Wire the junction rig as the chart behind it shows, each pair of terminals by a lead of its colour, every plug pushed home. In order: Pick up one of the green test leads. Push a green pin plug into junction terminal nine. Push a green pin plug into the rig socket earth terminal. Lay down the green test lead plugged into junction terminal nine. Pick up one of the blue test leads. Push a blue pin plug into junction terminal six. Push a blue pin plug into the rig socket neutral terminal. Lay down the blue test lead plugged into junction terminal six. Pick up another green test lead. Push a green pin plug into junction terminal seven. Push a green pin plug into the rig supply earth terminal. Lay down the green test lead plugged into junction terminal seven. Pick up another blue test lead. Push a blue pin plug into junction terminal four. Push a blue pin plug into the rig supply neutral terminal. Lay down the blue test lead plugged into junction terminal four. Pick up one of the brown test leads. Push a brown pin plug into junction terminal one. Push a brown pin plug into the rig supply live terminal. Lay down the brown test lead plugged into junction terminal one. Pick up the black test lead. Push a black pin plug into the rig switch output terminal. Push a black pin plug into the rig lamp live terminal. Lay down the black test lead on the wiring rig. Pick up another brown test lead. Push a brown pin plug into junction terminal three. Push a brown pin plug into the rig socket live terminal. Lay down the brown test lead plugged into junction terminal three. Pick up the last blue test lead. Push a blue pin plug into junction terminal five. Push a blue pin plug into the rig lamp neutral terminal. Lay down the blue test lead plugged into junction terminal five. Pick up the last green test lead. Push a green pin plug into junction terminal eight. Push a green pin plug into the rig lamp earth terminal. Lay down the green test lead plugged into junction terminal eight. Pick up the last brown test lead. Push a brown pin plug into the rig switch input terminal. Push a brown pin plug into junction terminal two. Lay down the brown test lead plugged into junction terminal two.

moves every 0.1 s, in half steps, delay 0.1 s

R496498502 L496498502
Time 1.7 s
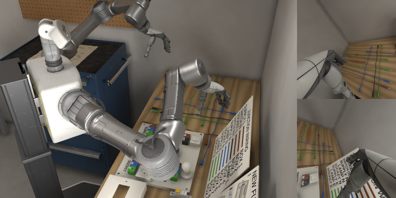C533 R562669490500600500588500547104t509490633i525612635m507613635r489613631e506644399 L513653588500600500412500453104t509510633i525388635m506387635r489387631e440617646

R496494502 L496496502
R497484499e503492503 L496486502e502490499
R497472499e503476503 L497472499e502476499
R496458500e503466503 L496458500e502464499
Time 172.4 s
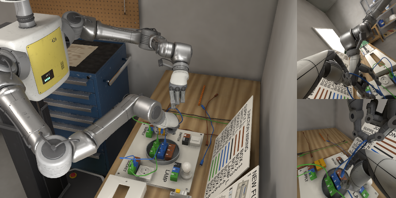C533 R514693488479592534595512528020t514525634i516576635m507547580r489544571e429650410 L525663484495594467514534593000t519454623i519442624m507451568r489453560e502641603

Lt502484492
Lt502484492
Lt502484492
Rt500501500i500499500 Lt502484492
R500496500504500500500t501504500i500495500 Lt502484492
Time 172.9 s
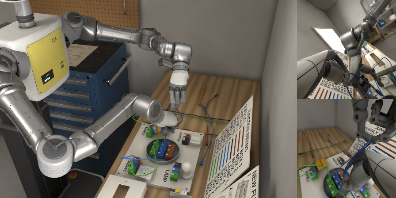C533 R514693488479592534595512528020t514525634i516576635m507547580r489544571e429650410 L525663484495594467514534593000t519454623i519442624m507451568r489453560e502641603

R501496502509500501500 Lt502484492
R500498500509500501500t501504501i500495500 Lt502484492
Rt500503501i500495500 Lt502484492
Rt500503500i500495500 Lt502484492
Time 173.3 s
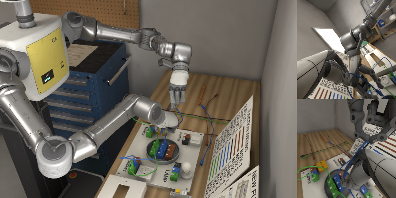C533 R514693489478590539595511529012t515530635i517570636m507547580r489544571e428651410 L525663484495594467514534593000t519454623i519442624m507451568r489453560e502641603

R498498501t501505500i500495500 Lt502484492
Rt501505500i501494500 Lt502484492
Rt501505500i501494500 Lt502484492
Rt501505500i501494500 Lt502484492
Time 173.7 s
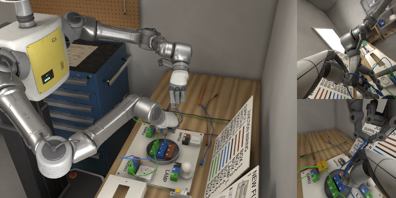C533 R514693489478590539595511529003t516535634i517563636m507547580r489544571e428651410 L525663484495594467514534593000t519454623i519442624m507451568r489453560e502641603

Rt501505500i500494500 Lt502484492
Rt500505498i500495498 Lt502484492
Rt502519493i504480491m500500498r500500498 Lt502484492
Rt504532485i507468483m500500496r500500497 Lt502484492
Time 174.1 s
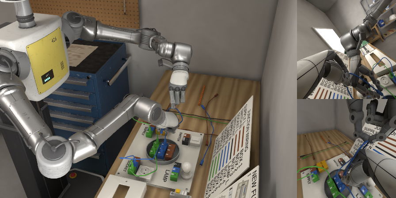C533 R514693489478590539595511529000t516537634i518560636m507547579r489544571e428651410 L525663484495594467514534593000t519454623i519442624m507451568r489453560e502641603

Rt505537481i507465479r500500497 Lt502484492
Rt504537482i505464479m500500497r500500497 Lt502484492
Rt504537482m500500497r500500497 Lt502484492
Rt505536482m500500497r500500497 Lt502484492
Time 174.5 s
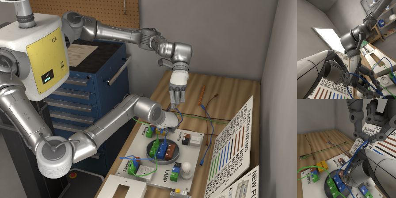C533 R514693489478590539595511529000t517538634i518559635m507547575r489544566e428651410 L525663484495594467514534593000t519454623i519442624m507451568r489453560e502641603

R495496513500502500500t504537482m500500497r500501497 L494502518t502484492
R489496531499504498500t504537482m500500497r500501497 L490508543t502484492
R481496554498506496500t504536482i507464479m500500497r500501497 L485514576t502484492
R478496570498508494500t504537482m500500497e513522525 L480520602t502484492
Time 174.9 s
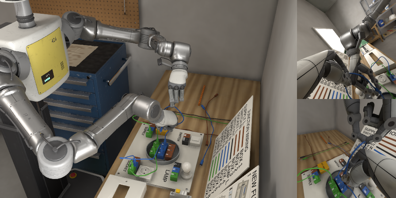C533 R513693494480590539596510526000t517538634i518559635m507547571r489545562e429653412 L524665492495594467514534593000t519454623i519442624m507451568r489453560e500642612

R477496579498510494500t504537482m500501497r500501498e516526532 L477522614500500500500t502484492
R475494580498512494500t504537482 L476524617t502484492
R475494578498512494500t504537482r500502499 L477522614t502484492
R476494577497510493500t504537482 L478522612t502484492
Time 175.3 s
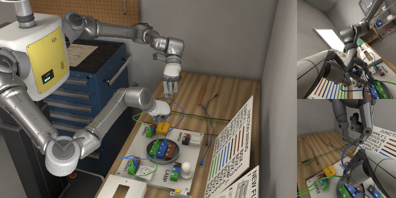C533 R508692511487592538598506518000t517538634i518559635m507548568r489546560e432659419 L519670515496594466514534593000t519454623i519442624m507451568r489453560e490643634

R476498577499510494500t504537482 L478524612t502484492
R476500577499510494500t505538481i508463478 L479526613t502484492
R478514570498512494500t505538481 L480542606t502484492
R478532561497512493500t505538481 L481560593t502484492e443498559
